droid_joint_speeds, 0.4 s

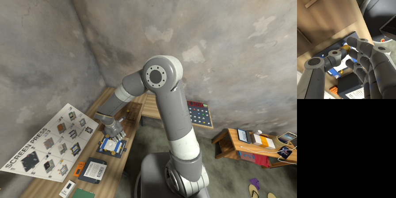R joints -18 32 43 120 -44 50 -153, 318 364 106, -4 -4 -100, -76 -65 5, 3, tips 0 -11 175, 30 9 177, 0 15 179, -30 9 177. Torso joints 763. Base. Camera 19 153 831, 67 -3 -74, -5 -100 0

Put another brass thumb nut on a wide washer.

[-0.01, 0.03, 0.00, 0.00, -0.02, -0.01, -0.02, 1.00, 0.000, 0.000, 0.000, 0.000, 0.000, 0.000, 0.000, 0.000, 0.000, 0.000, 0.000, 0.000, 0.000, 0.000, 0.000, 0.000]
